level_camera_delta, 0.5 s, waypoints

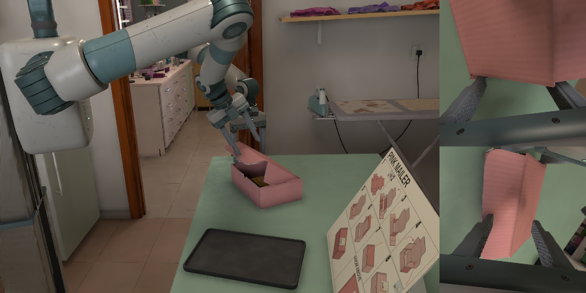R 68 421 1203, 42 89 17, 83 -45 32, 70. L 82 523 1353, 0 100 0, -93 0 -37, 99. Base. Camera 610, -2 33 94, 100 6 0

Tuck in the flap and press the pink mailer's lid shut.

R503523503500500500500 L500510500500500500501 B500500500
